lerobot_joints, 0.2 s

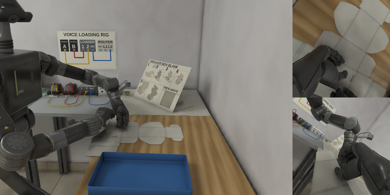R joints 55 29 -76 96 -49 24 104, 411 109 63, 4 70 -71, 5 71 70, 22, tips 17 30 124, 21 67 125, 4 67 126, -12 68 122, -27 70 109. L joints 55 51 -61 109 63 -67 126, 487 138 38, 9 -82 -57, -46 -54 71, 22, tips 15 -28 124, 21 -66 126, 4 -65 125, -12 -66 122, -28 -67 109. Torso joints 271. Base. Camera 769 -998 555, -13 94 -31, 99 14 0
{"right_j1.pos": 55.3, "right_j2.pos": 29.0, "right_j3.pos": -75.6, "right_j4.pos": 95.8, "right_j5.pos": -48.7, "right_j6.pos": 24.0, "right_j7.pos": 103.7, "right_grip.pos": 23, "right_thumb_x.pos": 17.3, "right_thumb_y.pos": 29.7, "right_thumb_z.pos": 123.9, "right_index_x.pos": 21.1, "right_index_y.pos": 67.2, "right_index_z.pos": 125.1, "right_middle_x.pos": 4.0, "right_middle_y.pos": 67.0, "right_middle_z.pos": 125.8, "right_ring_x.pos": -12.4, "right_ring_y.pos": 67.8, "right_ring_z.pos": 121.8, "right_little_x.pos": -27.4, "right_little_y.pos": 69.8, "right_little_z.pos": 109.3, "left_j1.pos": 54.8, "left_j2.pos": 50.8, "left_j3.pos": -61.2, "left_j4.pos": 108.7, "left_j5.pos": 63.5, "left_j6.pos": -66.9, "left_j7.pos": 125.7, "left_grip.pos": 23, "left_thumb_x.pos": 15.0, "left_thumb_y.pos": -28.1, "left_thumb_z.pos": 124.4, "left_index_x.pos": 21.0, "left_index_y.pos": -65.7, "left_index_z.pos": 126.0, "left_middle_x.pos": 4.1, "left_middle_y.pos": -65.4, "left_middle_z.pos": 125.2, "left_ring_x.pos": -12.3, "left_ring_y.pos": -65.8, "left_ring_z.pos": 121.7, "left_little_x.pos": -27.5, "left_little_y.pos": -67.5, "left_little_z.pos": 109.2, "t1.pos": 270.7, "forward.pos": 0.0, "left.pos": 0.0, "turn_left.pos": 0.0}

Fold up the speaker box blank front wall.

{"right_j1.pos": 55.1, "right_j2.pos": 29.0, "right_j3.pos": -75.7, "right_j4.pos": 95.3, "right_j5.pos": -48.8, "right_j6.pos": 24.0, "right_j7.pos": 103.5, "right_grip.pos": 46, "right_thumb_x.pos": 11.4, "right_thumb_y.pos": 8.5, "right_thumb_z.pos": 125.6, "right_index_x.pos": 21.0, "right_index_y.pos": 67.4, "right_index_z.pos": 124.9, "right_middle_x.pos": 4.0, "right_middle_y.pos": 66.9, "right_middle_z.pos": 125.8, "right_ring_x.pos": -12.5, "right_ring_y.pos": 67.4, "right_ring_z.pos": 121.8, "right_little_x.pos": -27.4, "right_little_y.pos": 69.5, "right_little_z.pos": 109.3, "left_j1.pos": 54.0, "left_j2.pos": 51.0, "left_j3.pos": -61.3, "left_j4.pos": 108.4, "left_j5.pos": 63.3, "left_j6.pos": -66.0, "left_j7.pos": 125.5, "left_grip.pos": 23, "left_thumb_x.pos": 15.2, "left_thumb_y.pos": -28.2, "left_thumb_z.pos": 124.4, "left_index_x.pos": 20.9, "left_index_y.pos": -65.5, "left_index_z.pos": 125.2, "left_middle_x.pos": 4.1, "left_middle_y.pos": -65.4, "left_middle_z.pos": 125.1, "left_ring_x.pos": -14.6, "left_ring_y.pos": -80.7, "left_ring_z.pos": 124.2, "left_little_x.pos": -28.1, "left_little_y.pos": -67.9, "left_little_z.pos": 109.2, "t1.pos": 270.3, "forward.pos": 0.1, "left.pos": 0.0, "turn_left.pos": 0.0}
